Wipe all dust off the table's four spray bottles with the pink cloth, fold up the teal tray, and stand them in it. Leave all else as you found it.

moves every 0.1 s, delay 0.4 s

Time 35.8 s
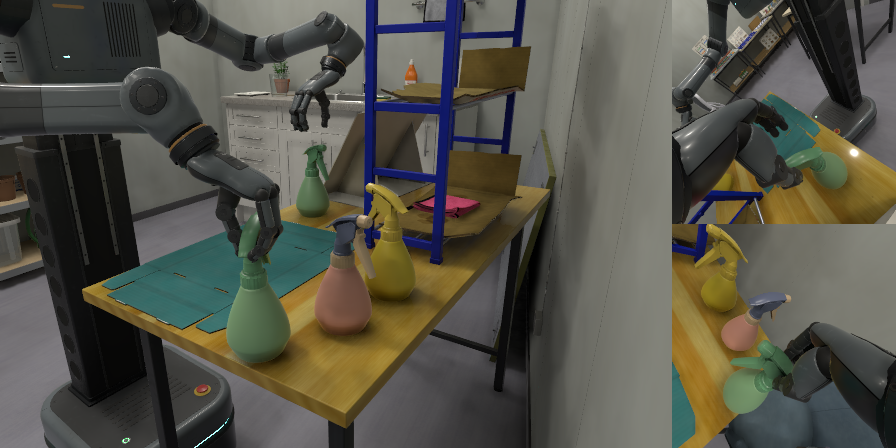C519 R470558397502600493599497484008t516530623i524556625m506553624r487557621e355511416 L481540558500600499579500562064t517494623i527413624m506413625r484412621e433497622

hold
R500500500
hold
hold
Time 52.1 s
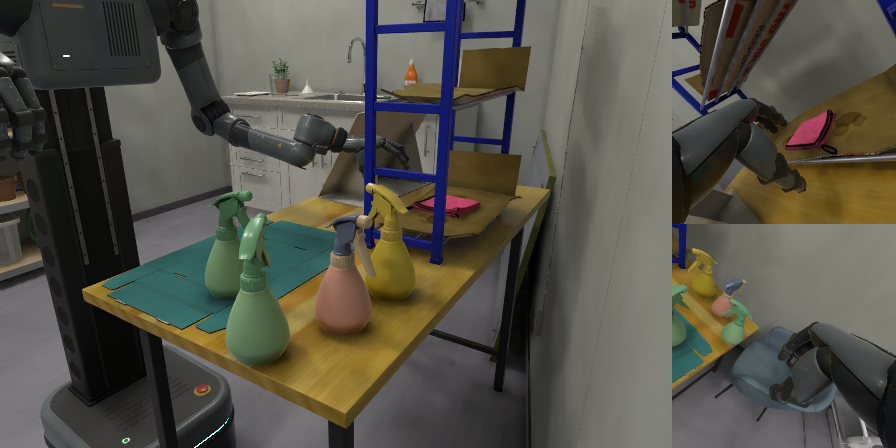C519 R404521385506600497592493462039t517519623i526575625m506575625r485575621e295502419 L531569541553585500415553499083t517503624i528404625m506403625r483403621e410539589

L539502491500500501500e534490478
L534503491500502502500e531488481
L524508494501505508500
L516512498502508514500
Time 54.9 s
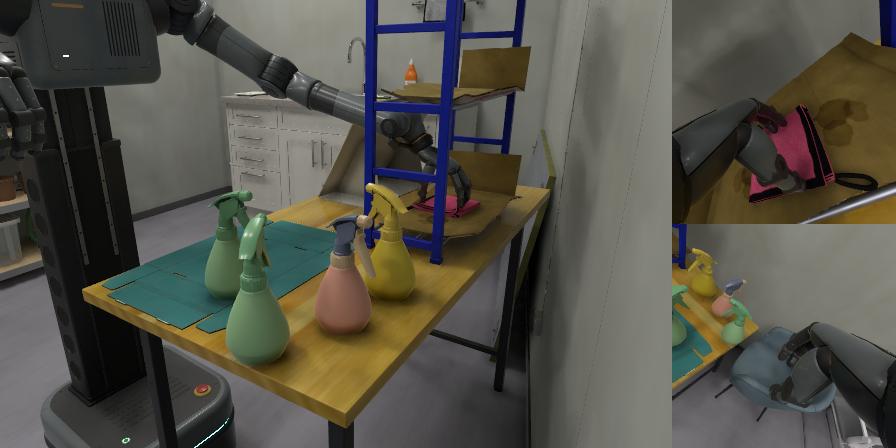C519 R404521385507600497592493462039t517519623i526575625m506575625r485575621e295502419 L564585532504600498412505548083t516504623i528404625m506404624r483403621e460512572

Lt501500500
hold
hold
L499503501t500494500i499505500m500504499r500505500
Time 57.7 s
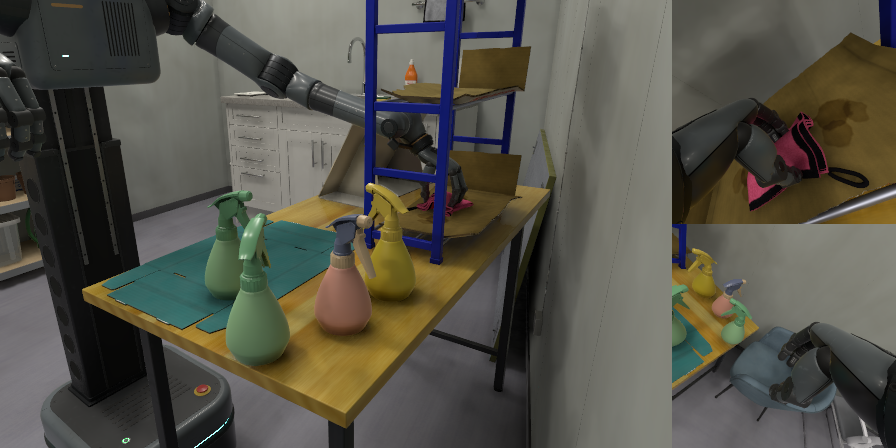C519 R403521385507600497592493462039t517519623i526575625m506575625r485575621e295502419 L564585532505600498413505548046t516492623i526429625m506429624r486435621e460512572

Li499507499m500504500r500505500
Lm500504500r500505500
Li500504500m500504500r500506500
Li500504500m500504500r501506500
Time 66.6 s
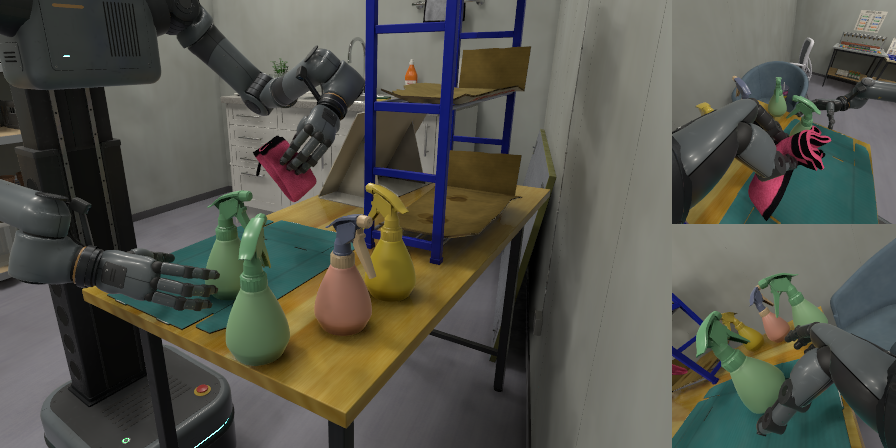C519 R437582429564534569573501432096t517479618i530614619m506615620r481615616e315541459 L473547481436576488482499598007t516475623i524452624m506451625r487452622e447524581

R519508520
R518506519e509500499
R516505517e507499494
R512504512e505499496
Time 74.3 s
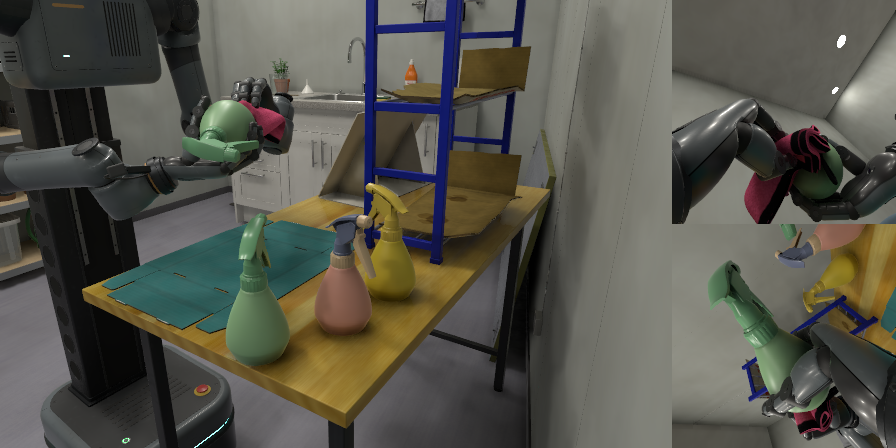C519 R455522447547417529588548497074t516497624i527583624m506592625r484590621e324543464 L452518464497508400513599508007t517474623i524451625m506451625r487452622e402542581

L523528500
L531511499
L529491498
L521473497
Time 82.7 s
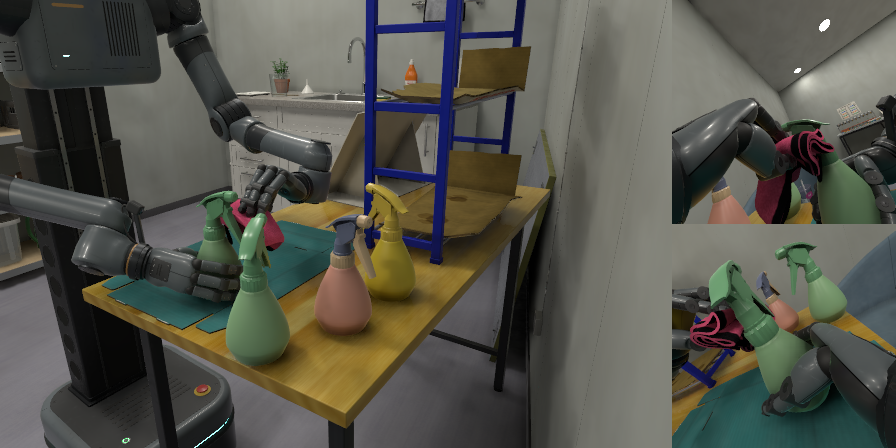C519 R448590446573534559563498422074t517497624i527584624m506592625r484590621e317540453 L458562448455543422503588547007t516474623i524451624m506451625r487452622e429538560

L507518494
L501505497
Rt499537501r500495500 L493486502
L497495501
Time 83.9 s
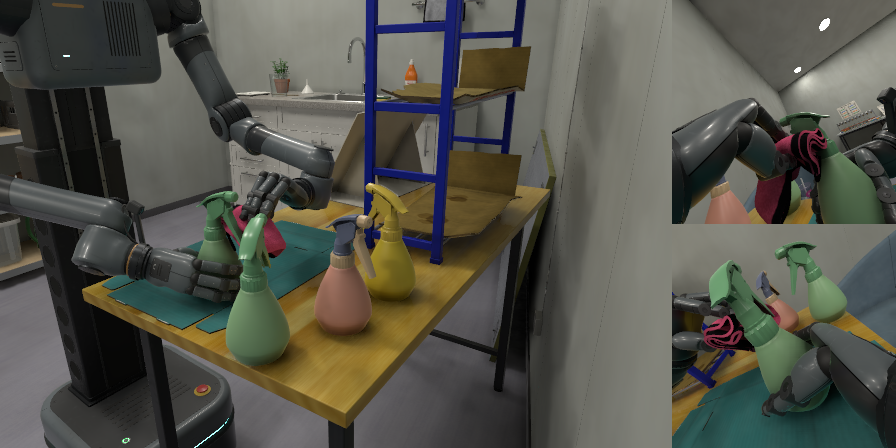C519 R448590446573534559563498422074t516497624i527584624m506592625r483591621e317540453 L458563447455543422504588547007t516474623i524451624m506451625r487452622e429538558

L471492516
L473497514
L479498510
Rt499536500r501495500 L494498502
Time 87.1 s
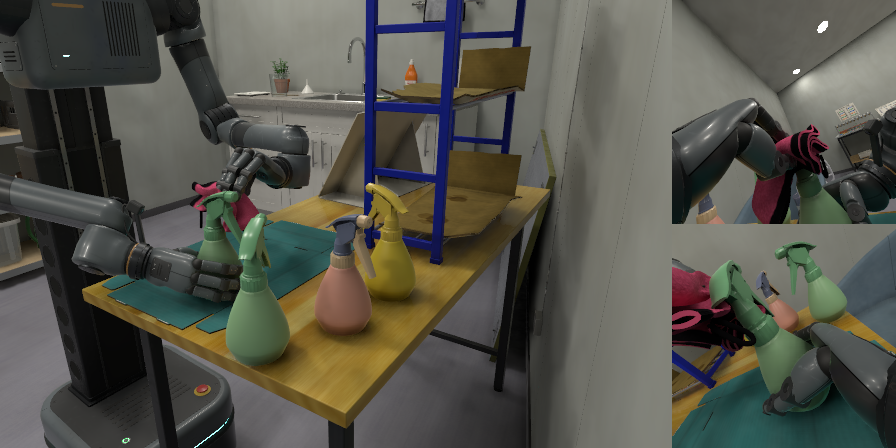C519 R448590446573534559563499422073t516499624i527584624m506592625r483591621e317540454 L449554452455546423504587549007t516474623i524451624m506451625r487452622e421541569

L490483484531500481500
L491485484529499482500e537479474
L491488484528499481500e529483462
L490492485525498480500
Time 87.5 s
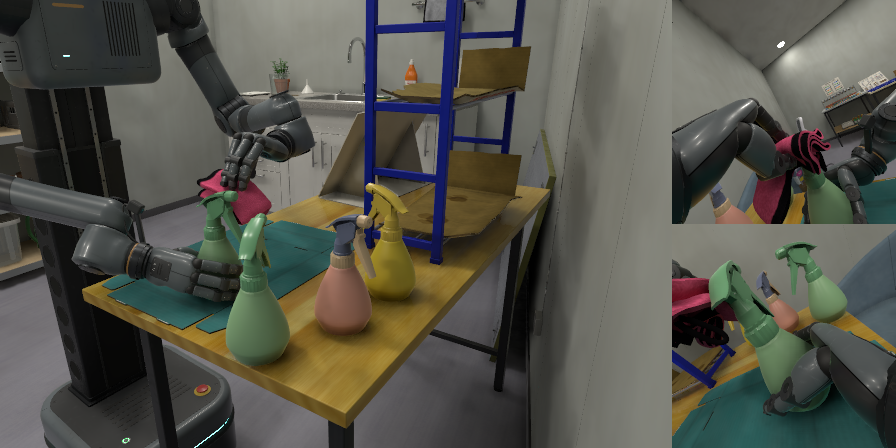C519 R448590446573534559563498422073t515499624i527584624m506592625r483591621e317540454 L449549452466574443519565573007t516474623i524451624m506451625r487452622e437533576

L492498489517498480500
L494505493508498480500
L494515498498499478500
L494521501492500478500
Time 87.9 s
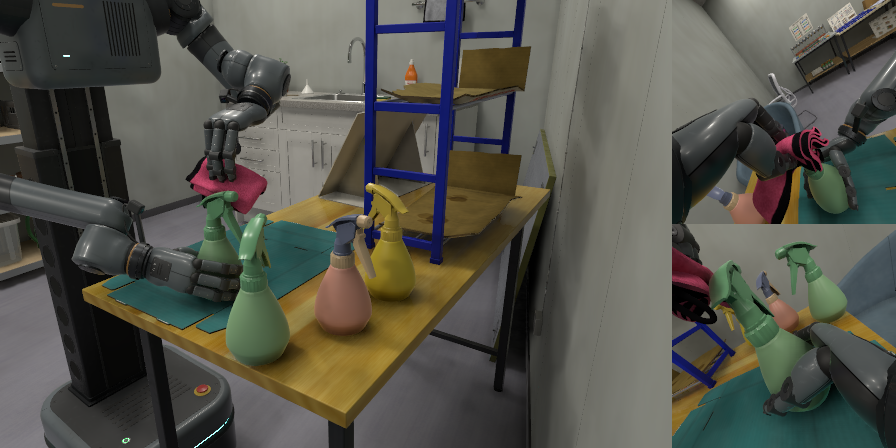C519 R448590446573534559563498422073t516499624i527584624m506592625r483591621e317540454 L445545448486596476530527591007t516475623i524452624m506451625r487452622e448526566

L496516503493501485500
L498508501
hold
L501506499
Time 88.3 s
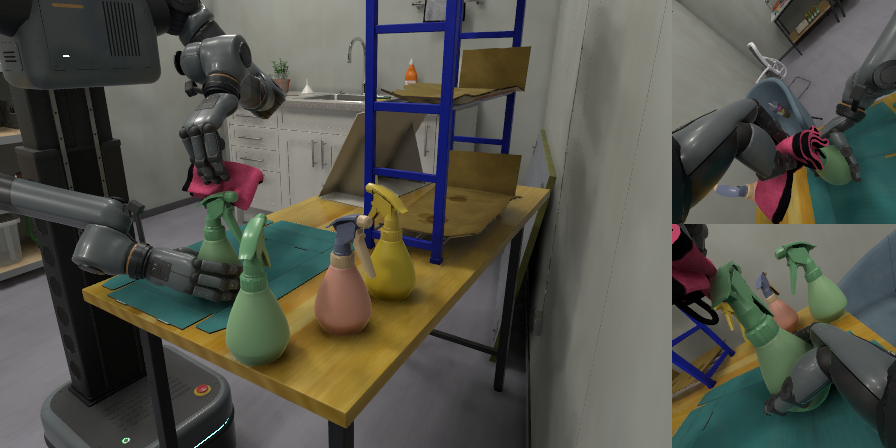C519 R448590446573534559563499422073t516499624i527584624m506592625r483591621e317540454 L443547445517598489531505595007t516475623i524452624m506451625r487452622e451524558

hold
L503505499
L508502496
L510500494
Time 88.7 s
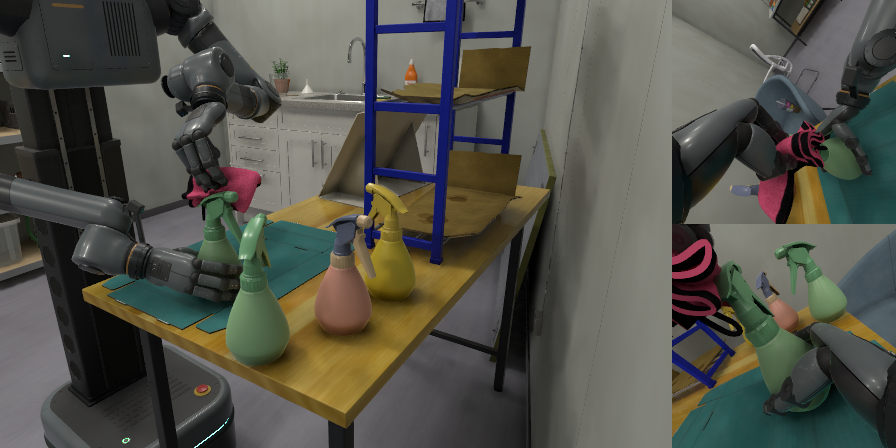C519 R448590446573534559563499422073t516499624i527584624m506592625r483591621e317540454 L442549445530594483532507594007t516475623i524452624m506452625r487452621e448526561

L500503500
L491507506
L500504500
L511499494
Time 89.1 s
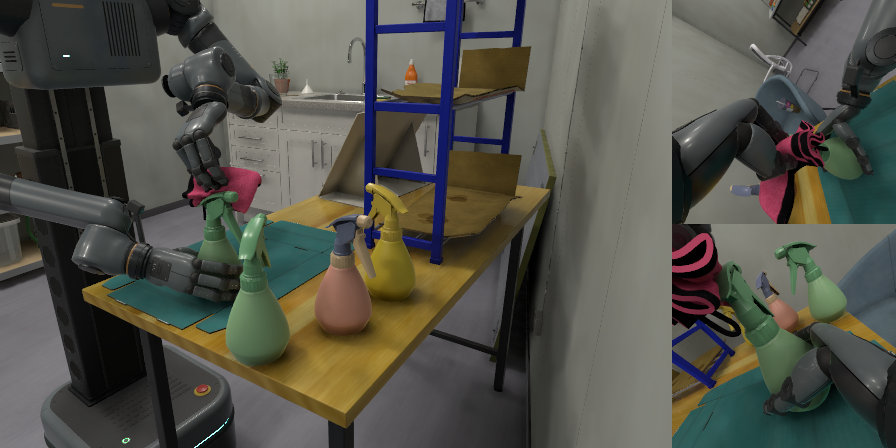C519 R448590446573534559563499422073t516499624i527584624m506592625r483591621e317540454 L444549444530594483532507594007t516475623i524452624m506452625r487452621e449525560

L503501498
L492506505
L499504501
L509499495
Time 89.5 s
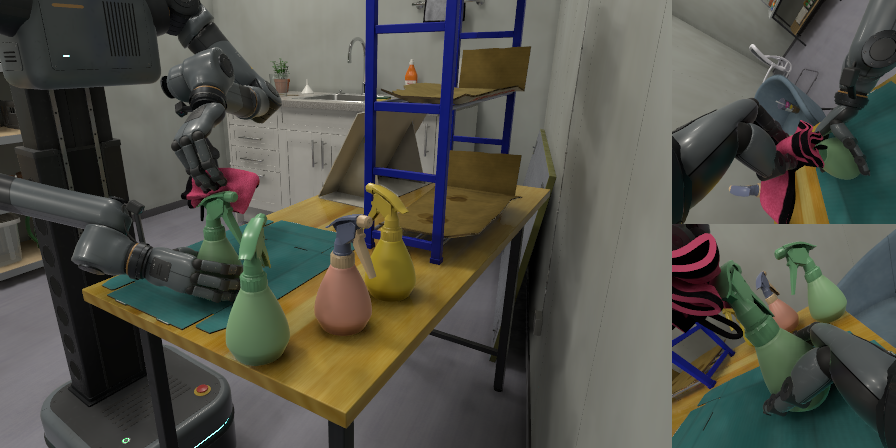C519 R448590446573534558563499422073t516499624i527584624m506592625r483591621e317540454 L442550445530594483532507594007t516475623i524452624m506452625r487452621e449526561

Rt499534501 L502501498
L490508506499500499500
L487512508496500493500
L488514507493500488500
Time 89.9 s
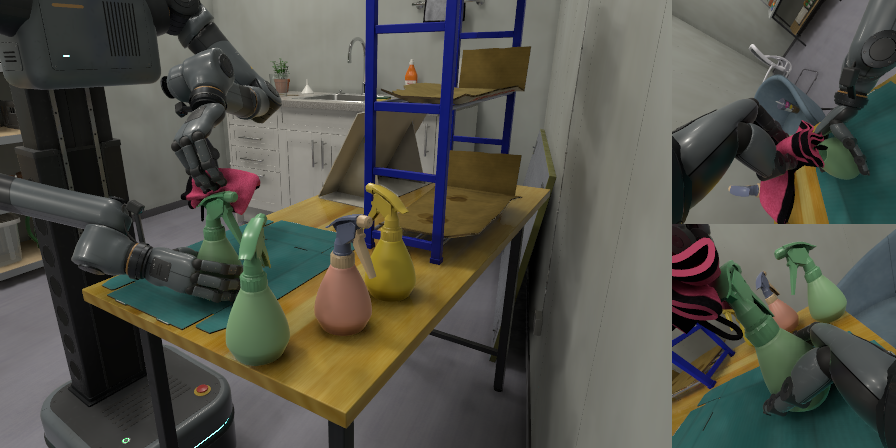C519 R448590446573534558563499422073t516499624i527584624m506592625r483591621e317540454 L442550445530594483532507594007t516475623i524452624m506452625r487452621e449526561

L485520509491500485500
L483523510492501486500
L494512503496501492500
L507501496499500497500
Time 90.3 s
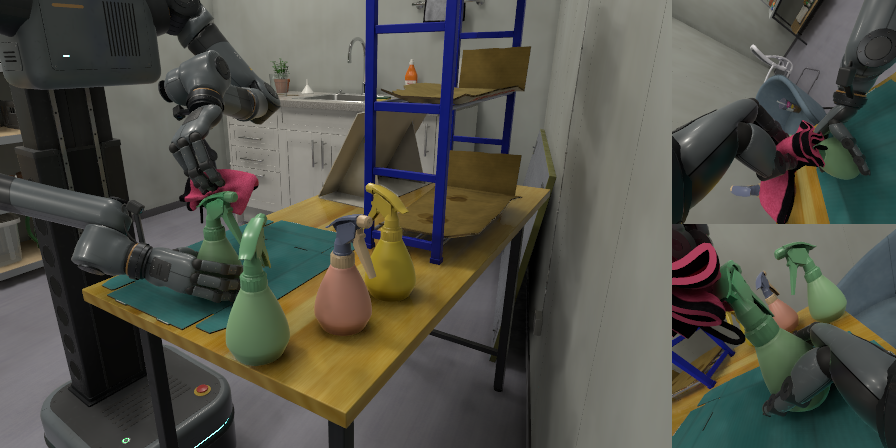C519 R448590446573534558563499422074t515498624i527584624m506592625r483591621e317540454 L441551446534592480533508594007t516475623i524452624m506452625r487452621e447528563

L503505499
L495511504
L501505501
L510497495
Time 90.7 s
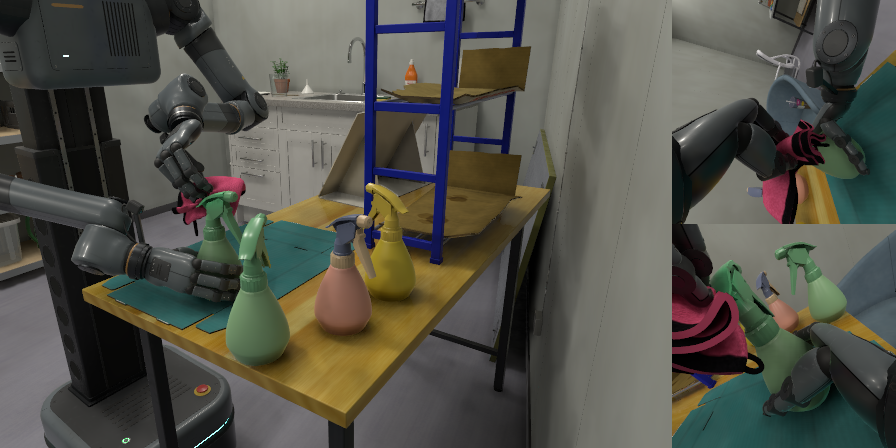C519 R448590446573534559563499422074t516498624i527584624m506592625r483591621e317540453 L436555449551581470535512593007t516475623i524452624m506452625r487452621e439533570

L504502499
L495510504
L501504501
L510496495
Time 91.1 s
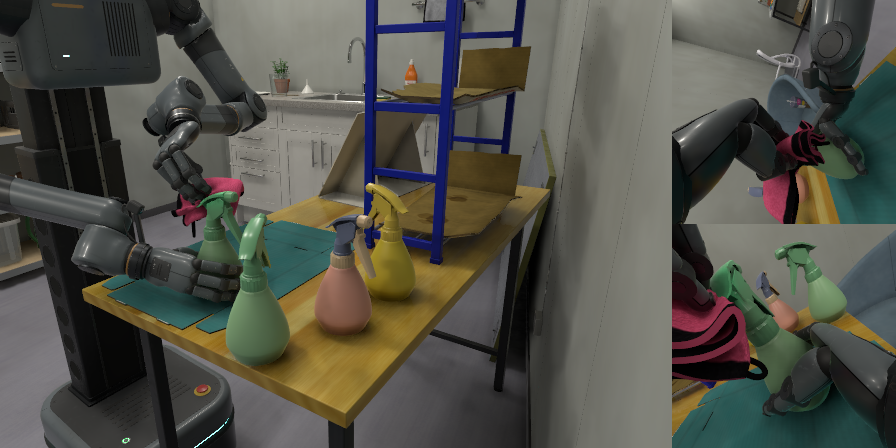C519 R448590446573534559563498422074t516498624i527585624m506592625r483591621e317540453 L436555449551581470534512593007t516475623i524452624m506452625r487452621e439533570

L503501498
L495509504
L501504500
L512493494
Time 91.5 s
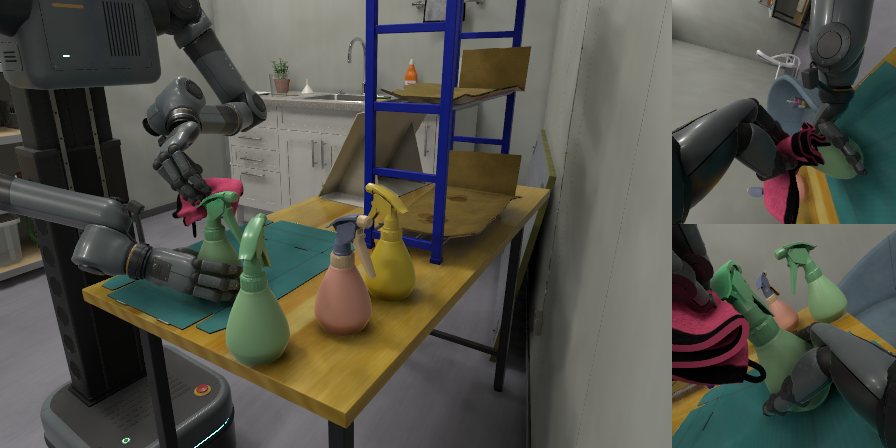C519 R448590446573534559563498422074t516498624i527585624m506592625r483591621e317540453 L435556449551580470534512593007t516475623i524452624m506452625r487452621e438533571

L512492494
L507497497
hold
hold
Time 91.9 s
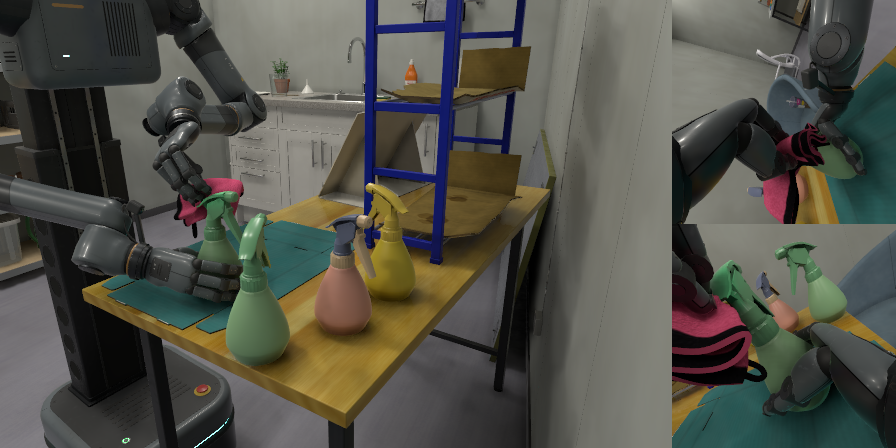C519 R448590446573534559563498422074t516498624i527585624m506592625r483591621e317540453 L436555449551581470534512593007t516475623i524452624m506452625r487452621e439533570

hold
L507492496508500514500
L512482494516500527500
L511479491520500530500
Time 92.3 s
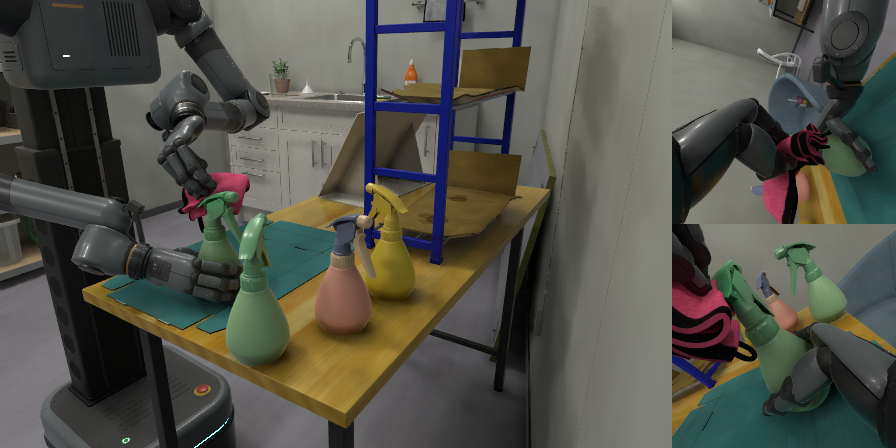C519 R448590446573534559563498422074t516498624i527584624m506592625r483591621e317540453 L438554448551581471534512593007t516475623i524452624m506451625r487452621e440532570

L508482490522499526500
L503488486524498516500
L500497481527498505500
L496507476530499494500
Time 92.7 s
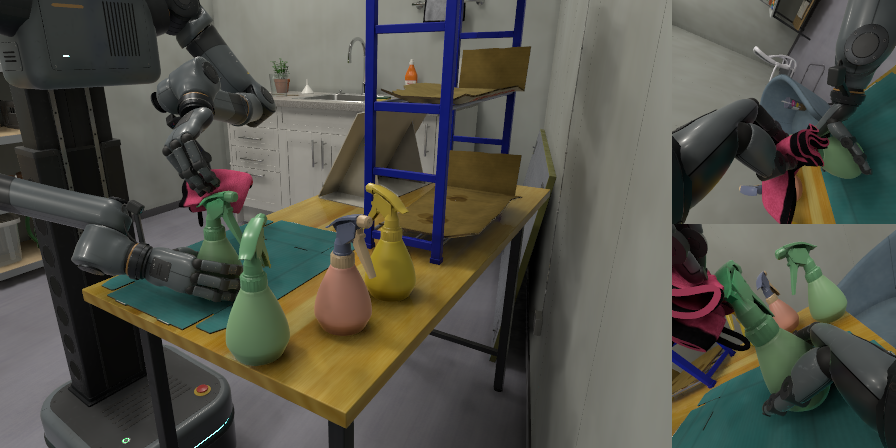C519 R448590446573534559563498422074t516498624i527584624m506592625r483591621e316540453 L440550447530594484532506595007t516475623i524452624m506452625r487452621e449526560

L493514474531500486500
L494519476530500482500e484458429
L497522480528500482500e476456435
L506524494519500488500e483472462
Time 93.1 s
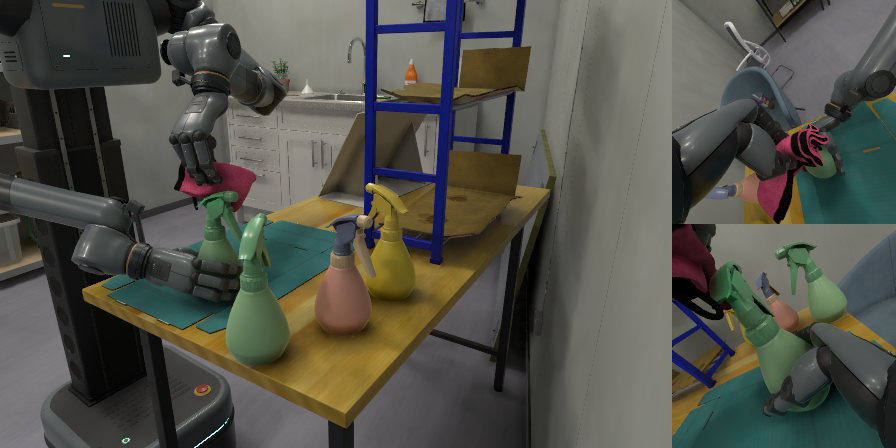C519 R448590446573535558563498422074t516498624i527584624m506592625r483591621e316540454 L440547442513597521530476592007t516475623i524452624m506452625r487452621e453515535

L513527507509500494500e496494493
L514525512
Rt497534500m500480497r501494500
hold
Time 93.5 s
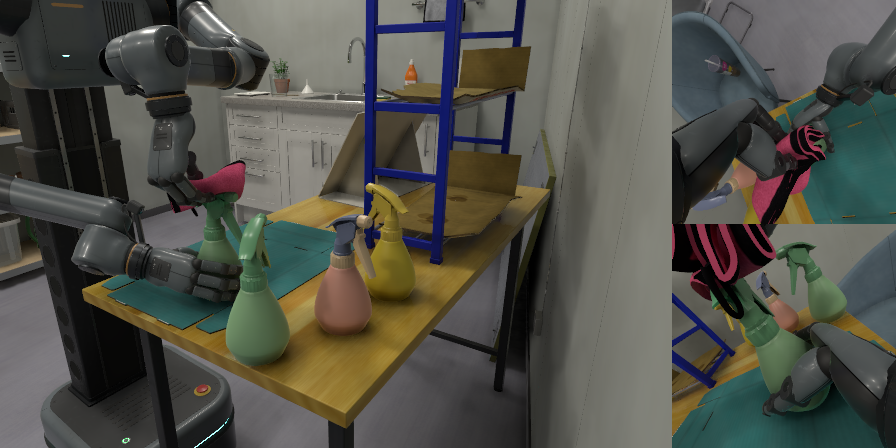C519 R448590446573534559563498422074t516498624i527584624m506592625r483591621e317540453 L438553434532576556520436574007t517476624i524452624m506451625r487452621e447501512

Li499516491
hold
Rt502535500m500481497r500495500 L508517506
L501515509
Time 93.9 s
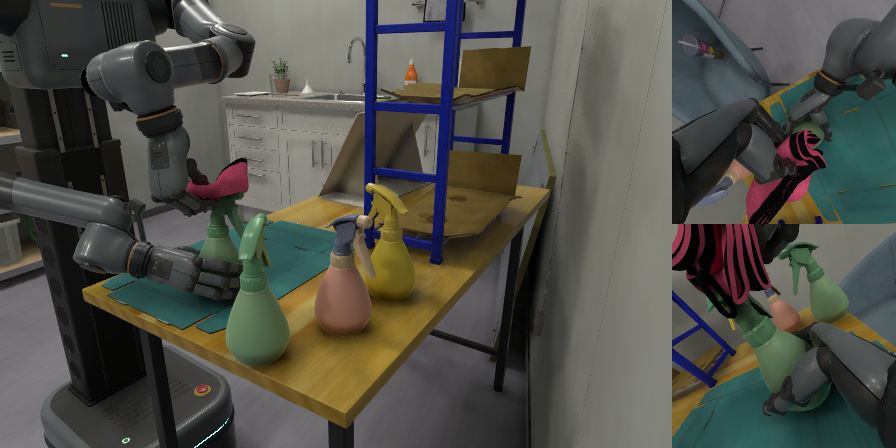C519 R449589447573535558563498422073t516499624i527585624m506592625r483592621e317541456 L440555436538567564514428567009t512481623i523457622m506454624r487452621e444497507

L495515510
L504514504
L517511496t508457485
Rt498534500r500494500 L525509491
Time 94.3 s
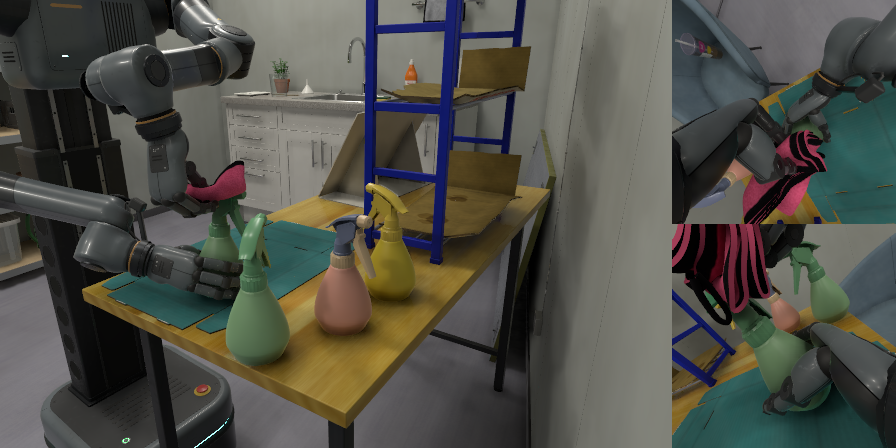C519 R449589447573536558563498422072t517500624i527585624m506592625r483592621e318541457 L439556436538567564514427567008t513480623i523457622m506454624r487452621e444498508

L524510491
Rt498534500 L512511498
L498511508
L489511514
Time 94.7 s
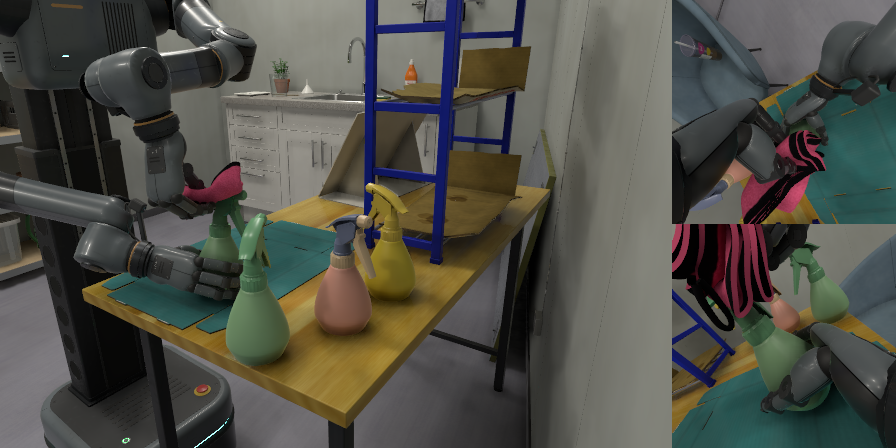C519 R449590447573536558563498422072t520500625i527585624m506592625r483591621e317541457 L439557436538567564515428568008t513480623i523456623m506454624r487452621e444498507

L487510514
L500507504
L514504494
Rt501535500 L522503490
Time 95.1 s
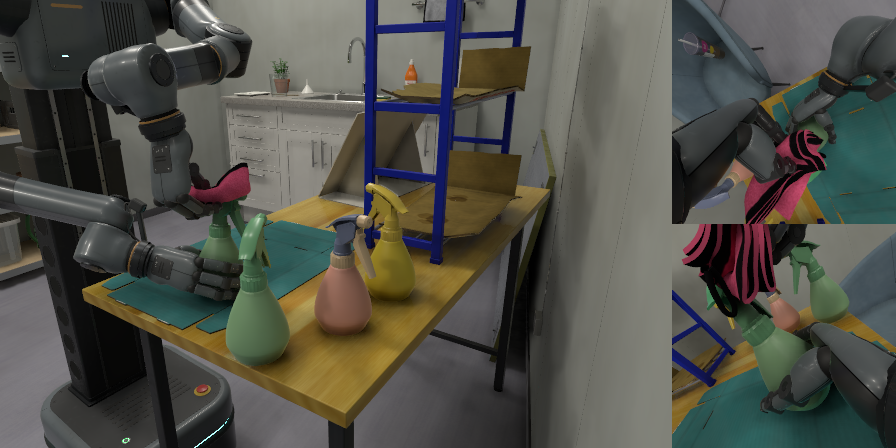C519 R449590447573536558563497422072t519500625i527585624m506592625r483591621e317541456 L440556434538567564515428568008t513479623i523456623m506454624r487452621e443498507

L521503490
L508502499
L493501507
L484501512
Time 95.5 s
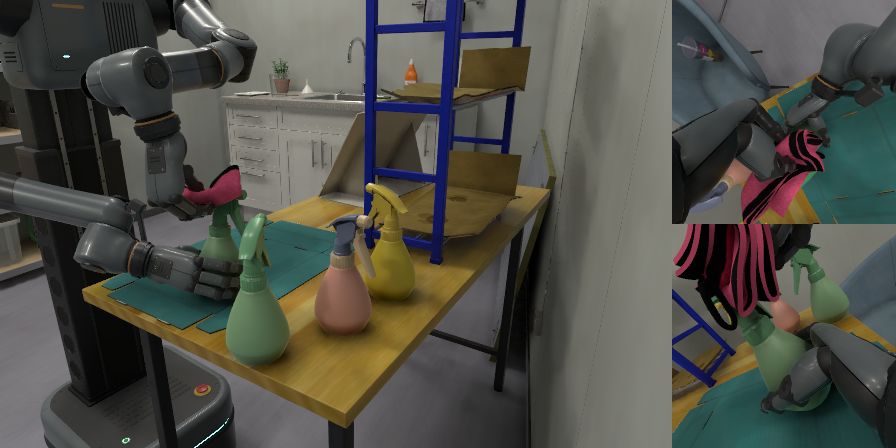C519 R449590447573536558563497422072t520500625i527585624m506592625r483591621e317541456 L439557435537569563516429568007t513477623i523455623m506453624r487452621e444499507

L485502511
L498501503
L511501495
L512501495
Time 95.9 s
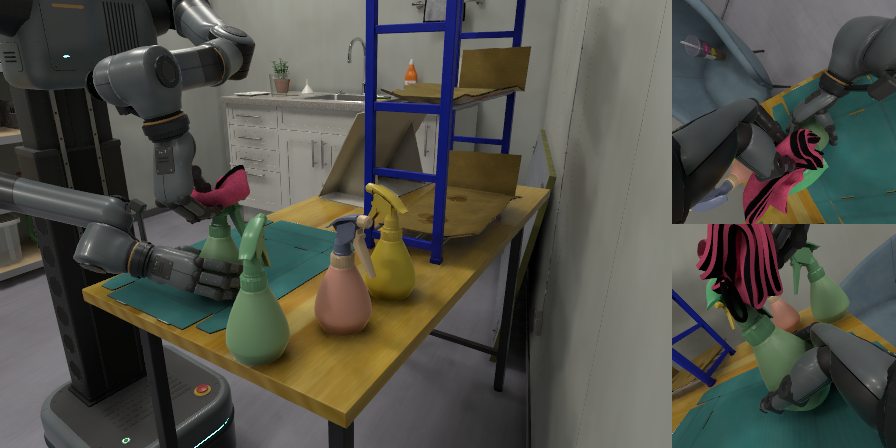C519 R449590447573536558563497423072t520500625i527585624m506592625r483591621e317541456 L441557434536569562516429569007t513477623i523454623m506452624r487452622e443498507

hold
hold
hold
hold
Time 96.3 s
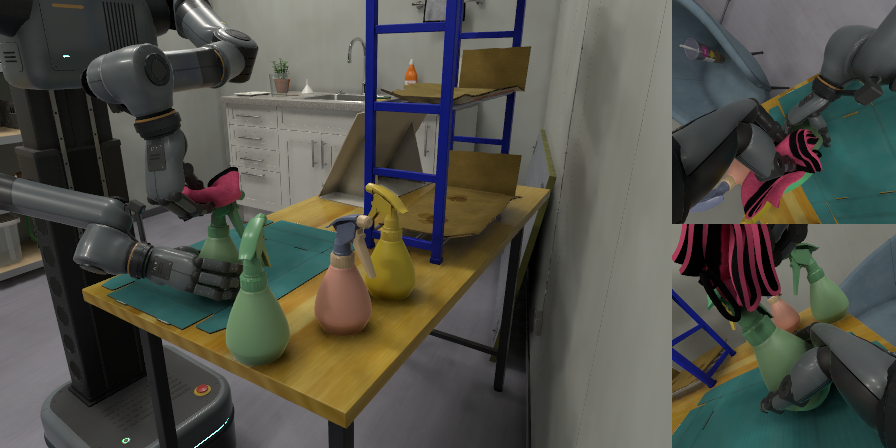C519 R449590447573535558563497422072t521500625i527585624m506592625r483591621e317540455 L439556435536569562516429569007t513477624i523454623m506452624r487451622e444498507

hold
R500500499500500500500
hold
hold
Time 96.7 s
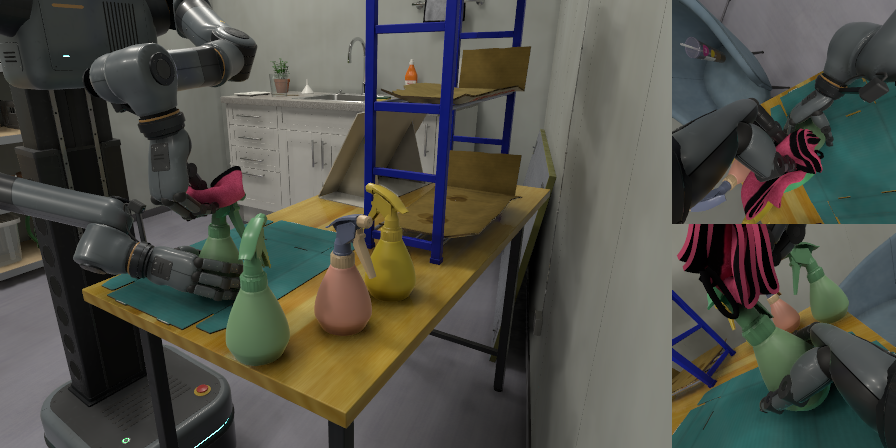C519 R449590447573535558563497422072t520500625i527585624m506592625r483591621e317540455 L440556434536569562517429569007t513477624i523454623m506452624r487451622e444498507

hold
R500500500500500500500 L501502500
hold
hold
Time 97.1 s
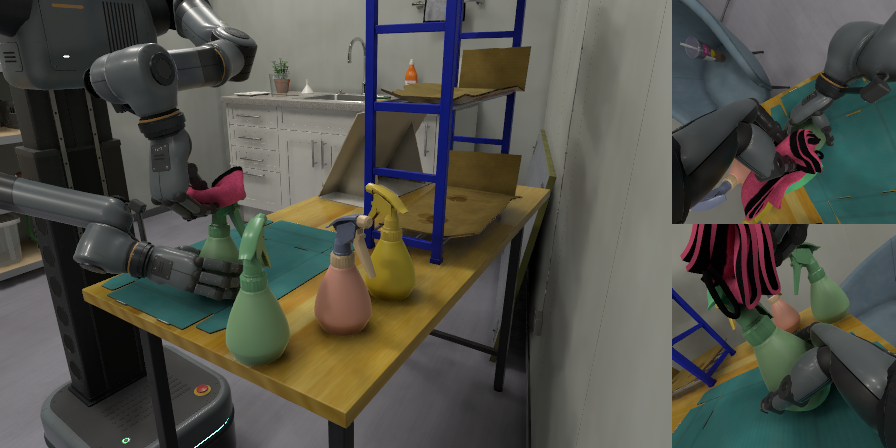C519 R449589447573536558563497423072t520500625i527585624m506592625r483591621e317541456 L440556434536569562516429569007t513477624i523454623m506452624r487451622e444499508

Rt502535500
Rt501524502i499484499m500487499r500496500 L500499500
Rt500507501i500495500m500496500r500499500 L498493498
R500501499t500499500i500501500m500501500r500501500 L496486497499500500500
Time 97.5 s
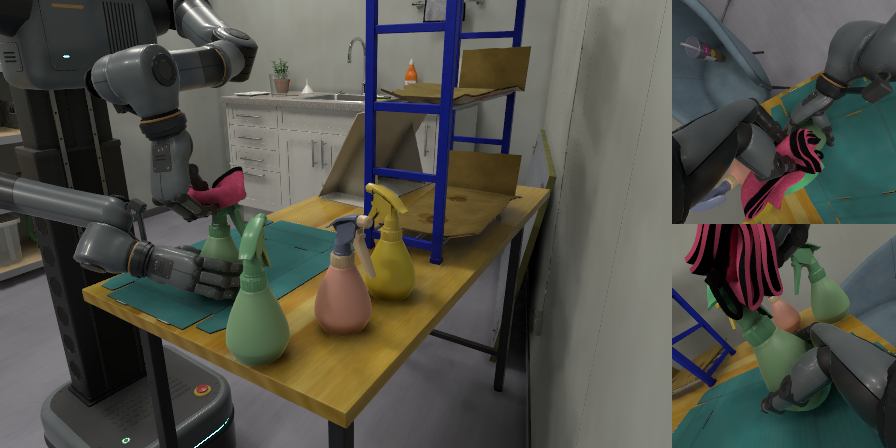C519 R449589447573536558563497423072t519500625i527585624m506592625r483591621e317541456 L440557434536569562517430569007t513477624i523454623m506452624r487451622e444499508

R499502499501500499500i500501500m500501500r500501500 L497482500494500503500e514495508
R498504499502501499500t500500501i500501500m500502500r500502500 L501480505488500507500e527499524
Rt500500501i500501501m500502500r500503500 L506476513480500512500
Rt499497499i501507500m500506499r499508500 L510473521473500517500
